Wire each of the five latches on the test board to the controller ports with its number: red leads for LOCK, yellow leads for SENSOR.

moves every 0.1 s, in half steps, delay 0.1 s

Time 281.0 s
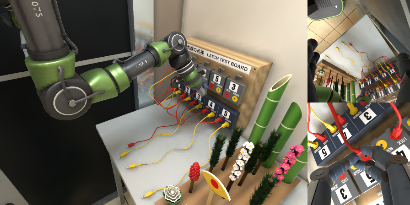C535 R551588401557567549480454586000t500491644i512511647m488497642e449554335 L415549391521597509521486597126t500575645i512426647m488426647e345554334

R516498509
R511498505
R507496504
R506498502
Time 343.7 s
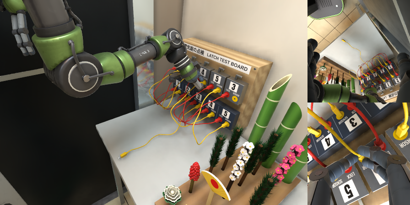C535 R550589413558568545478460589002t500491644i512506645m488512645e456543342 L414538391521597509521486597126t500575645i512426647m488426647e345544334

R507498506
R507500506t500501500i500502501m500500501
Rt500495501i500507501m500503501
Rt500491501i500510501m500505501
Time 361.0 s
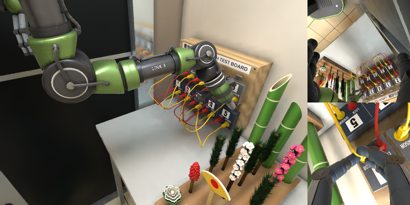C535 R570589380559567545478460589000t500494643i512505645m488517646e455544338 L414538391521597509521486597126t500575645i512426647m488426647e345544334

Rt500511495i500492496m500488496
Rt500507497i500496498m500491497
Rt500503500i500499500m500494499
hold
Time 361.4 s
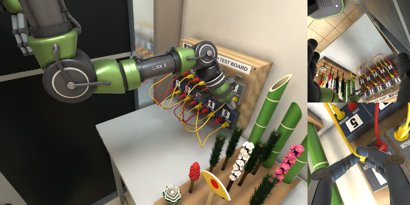C535 R571589380558567545478460589000t500493643i512504645m488517646e455544338 L414538391521597509521486597126t500575645i512426647m488426647e345544334

hold
R515496506
R504498501t500503499m500495498
R502500499t500499500i500503500m500496498
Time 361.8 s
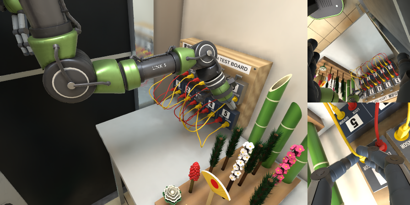C535 R570589380559567545478460589001t500493644i512505646m488517647e455544338 L414538391521597509521486597126t500575645i512426647m488426647e345544334

Rt500494501i500508501m500499499
Rt500490501i500512501m500501500
R504498501t500490501i500512501
Ri500513502
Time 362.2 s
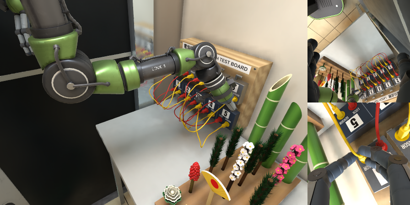C535 R571589380559567545478460589012t500485645i512511645m488517647e454544337 L415539392521597509521486597126t500575645i512426647m488426647e346544334

Ri500506501
Ri500501500
Ri500501501
hold
Rt500501500
hold
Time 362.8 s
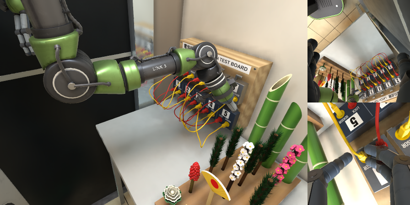C535 R571590380559567545478460589020t500481645i512517647m488518647e454544337 L415539391521597509521486597126t500575645i512426647m488426647e345544334

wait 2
R497496497
R495494496
R495492496
hold
Ri500499500
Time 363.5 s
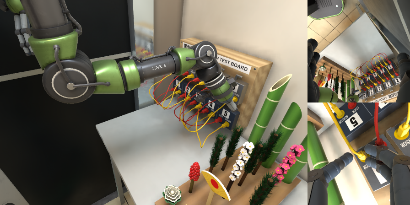C535 R571589379559567545478460589019t500482645i512518647m488518647e454544337 L415539391521597509521486597126t500575645i512426647m488426647e345544334

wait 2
R497498497502502501500t500504500i500494500m500495500
hold
R497500497t500504501i500494500m500495500
Rt500504500i500494499m500494499
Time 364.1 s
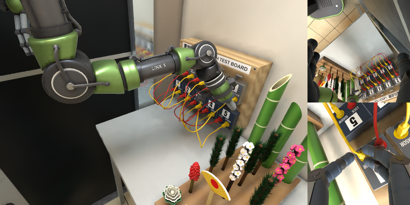C535 R571589379560566545479459589012t500485645i512513647m488514647e454544337 L415539391521597509521486597126t500575645i512426647m488426647e345544334

Rt500505500i500494500m500494500
Rt500506500i500499500
R499502496t500505500i500500499m500493499
Rt500501500m500492499
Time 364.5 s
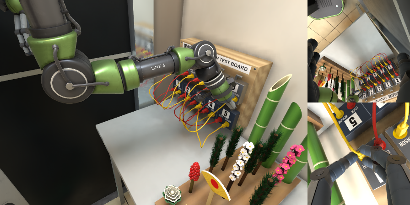C535 R570589379560566545478459589005t500490646i512510648m488513648e453544337 L415539391521597509521486597126t500575645i512426647m488426647e345544334

Rt500504498i500495498m500494497
Rt500506497i500493498m500492496
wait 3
R500504500
R506502502
R511502505
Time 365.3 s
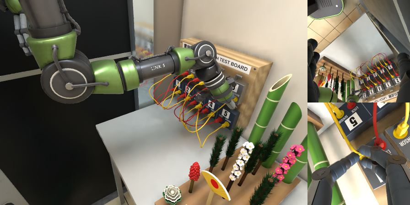C535 R570589379560566545478459589000t500492645i512509646m488510646e453544337 L415539391521597509521486597126t500575645i512426647m488426647e345544334

R514500508
R520500510
R525500513
R529498514
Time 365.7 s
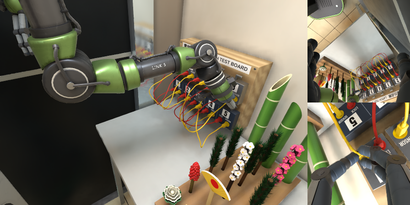C535 R571588380559567545479459589000t500492645i512508646m488509646e455544338 L414538391521597509521486597126t500575645i512426647m488426647e345544334

Rt500507498m500495499
hold
Rt500509496i500494498m500494498
hold
Rt500511496i500493498m500493498
R526500511
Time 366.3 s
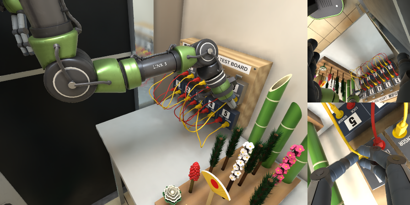C535 R571588380558568545479459589000t500491645i512507646m488507645e456544338 L414538391521597509521486597126t500575645i512426647m488426647e345544334

R515500506t500512495i500492497m500493498
R504498501
R502498499t500507497i500496498m500498499
Rt500497500i500504500m500505501
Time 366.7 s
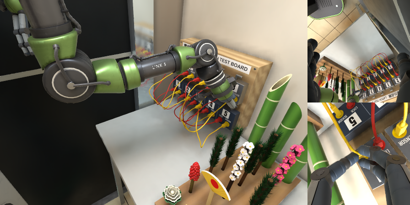C535 R570588380559567545479459589000t500492645i512508646m488507645e455544338 L415538391521597509521486597126t500575645i512426647m488426647e346544334

Rt500491500i500509500m500510501
Rt500489501i500510501m500511502
Ri500510501m500508501
Rt500497501
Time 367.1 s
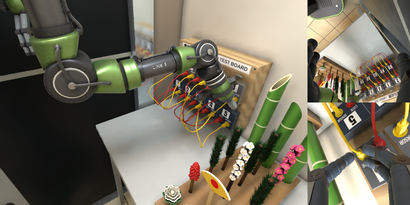C535 R571588380560566545479459589016t500483645i512516646m488516647e454544338 L415539392521597509521486597126t500575645i512426647m488426647e346544334

Ri500501500m500501500
hold
hold
R489492493i500499500
R480484488t500499500i500501500m500501500
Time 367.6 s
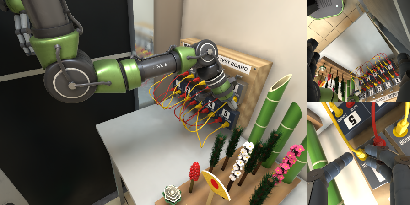C535 R571588380560566545479459589020t500481646i512518646m488518647e454544338 L415539391521597509521486597126t500575645i512426647m488426647e345544334

R468472481
R458460478
R443450480500498500500
R428448489502494501500t500496499i500503500m500503500
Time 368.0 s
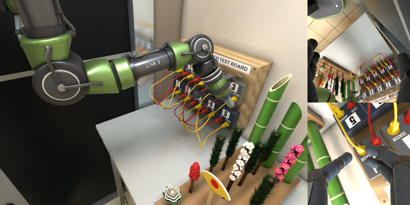C535 R566583377560567545479459589022t500480646i512519646m488519647e450544336 L415539391521597509521487597126t500575645i512426647m488426647e345544334

R415452508504490501500t500488499i500512500m500512500
R403458527505486504500t500481500i500518500m500519500
R395464542505484504500
R392468547505482504500
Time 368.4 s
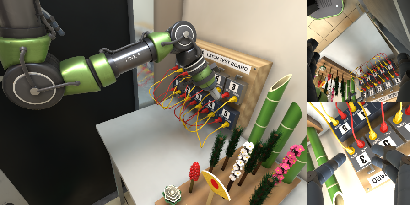C535 R551575379556566550474457587049t500466646i512532647m488532647e439543331 L415539391521597509521486597126t500575645i512426647m488426647e345544334

R391468549505482504500i500504500
R396470546505482504500
R427478532
hold
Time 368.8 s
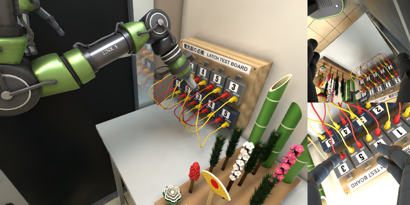C535 R532570388549566557466455582060t500461646i512537647m488538647e430541322 L415539391521597509521486597126t500575645i512426647m488426647e345544334

R491496502502496501500
R500500500
hold
hold
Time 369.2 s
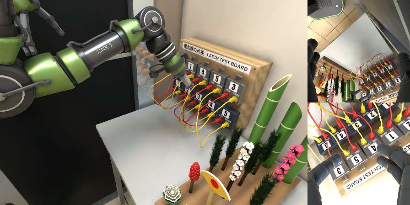C535 R529569389548566558464454581060t500461646i512538647m488538647e429540320 L415539391521597509521486597126t500575645i512426647m488426647e345544334

hold
R499498498
hold
hold
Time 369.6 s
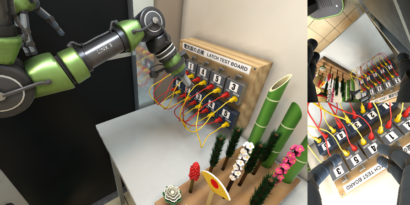C535 R529569389548566559464454581060t500461646i512538647m488538647e429540320 L415539391521597509521486597126t500575645i512426647m488426647e345544334

hold
hold
hold
hold
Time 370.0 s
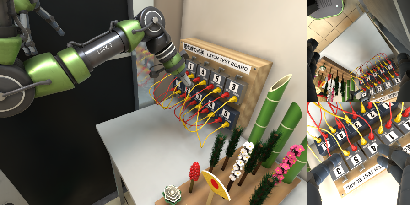C535 R529569389548566559464454581060t500461646i512538647m488538647e429540320 L415539391521597509521486597126t500575645i512426647m488426647e345544334

done
